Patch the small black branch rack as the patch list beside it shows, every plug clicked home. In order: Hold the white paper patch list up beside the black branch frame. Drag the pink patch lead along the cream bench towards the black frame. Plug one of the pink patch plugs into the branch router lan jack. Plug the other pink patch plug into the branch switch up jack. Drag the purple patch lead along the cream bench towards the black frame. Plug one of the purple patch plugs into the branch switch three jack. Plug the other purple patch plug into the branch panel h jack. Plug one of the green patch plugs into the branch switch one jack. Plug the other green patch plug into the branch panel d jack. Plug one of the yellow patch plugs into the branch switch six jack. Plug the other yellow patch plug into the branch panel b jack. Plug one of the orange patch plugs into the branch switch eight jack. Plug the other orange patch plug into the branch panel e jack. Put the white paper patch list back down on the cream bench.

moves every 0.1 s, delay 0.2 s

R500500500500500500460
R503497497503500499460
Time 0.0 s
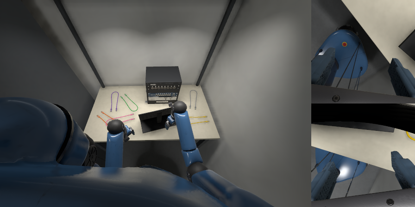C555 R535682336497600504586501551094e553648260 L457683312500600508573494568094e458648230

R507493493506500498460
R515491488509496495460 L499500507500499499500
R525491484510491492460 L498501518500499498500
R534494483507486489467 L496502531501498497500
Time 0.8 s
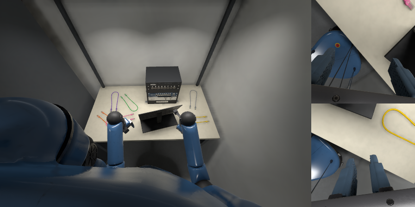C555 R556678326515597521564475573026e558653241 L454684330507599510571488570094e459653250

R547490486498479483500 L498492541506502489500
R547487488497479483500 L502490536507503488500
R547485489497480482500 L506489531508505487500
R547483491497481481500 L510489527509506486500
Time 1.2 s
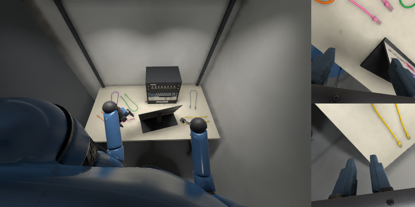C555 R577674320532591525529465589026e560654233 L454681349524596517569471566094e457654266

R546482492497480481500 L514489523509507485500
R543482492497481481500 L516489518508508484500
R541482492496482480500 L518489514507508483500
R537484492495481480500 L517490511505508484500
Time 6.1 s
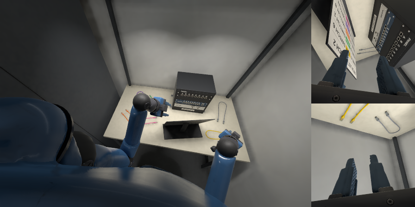C555 R617657309563562547441500581026e554652213 L528636337554578532518452586050e467652276

R500501500 L546509482492489500500
L544516483493490500500
R501501500 L539519485494491500500
L529517489495493500500
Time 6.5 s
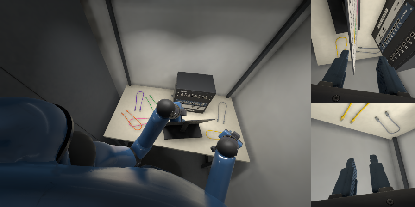C555 R617658309563562547441500581026e554652213 L551641328547582533501462593050e477650277

L519513493497495500500
L509507496
hold
hold
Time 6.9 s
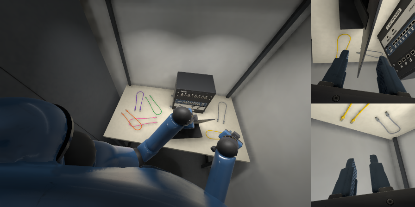C555 R618658309563562547441500581026e554652213 L558645325544583533495466594050e481650276

hold
hold
L500500501
R499500500 L499500501
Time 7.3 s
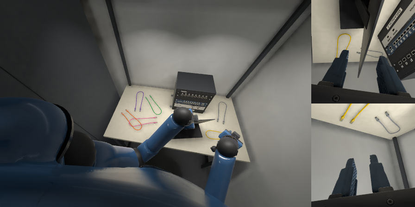C555 R618658309563562547441500581026e554652213 L558645325545583533495466594050e481650276

hold
hold
hold
L502504502500500500490
L505509504
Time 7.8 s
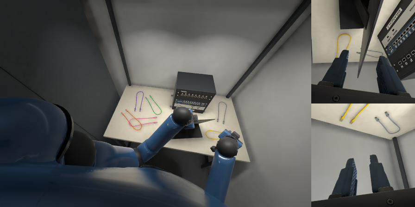C555 R617658309563562547441500581026e554652213 L558645325545583533495466594050e480650276

L508515506
L510519507
L510520508
L510519508
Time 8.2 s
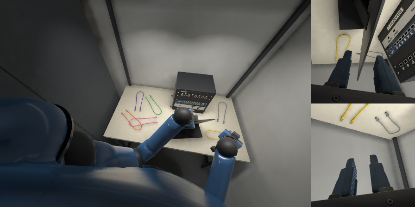C555 R617658309563562547441500581026e554652213 L560651327545583533495466594040e480650276

R500499500 L510519507
L509518507
L507514506
L505508504
